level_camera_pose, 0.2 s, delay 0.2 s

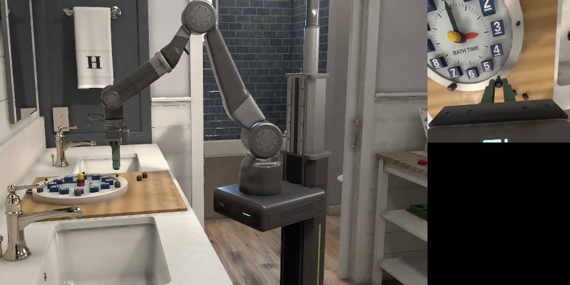R -322 332 1466, 0 100 0, -10 0 100, 17. Base. Camera 1315, 0 17 98, 100 0 0
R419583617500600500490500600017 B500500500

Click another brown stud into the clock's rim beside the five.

R420587617500600500490500600000
